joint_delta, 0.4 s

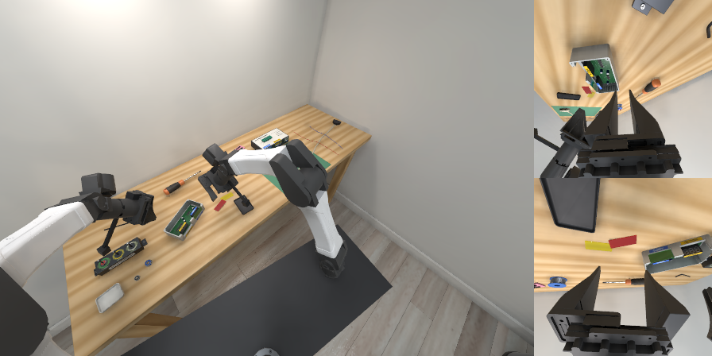R joints 24 30 90 27 84 8, 495 -80 88, 44 32 -84, -34 93 17, 75. L joints 11 23 95 33 70 -33, 500 179 116, 39 -43 -81, 76 65 2, 20. Camera 22 -38 703, 57 -32 -76, -49 -87 0

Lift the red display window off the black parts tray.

R522511504467516401500
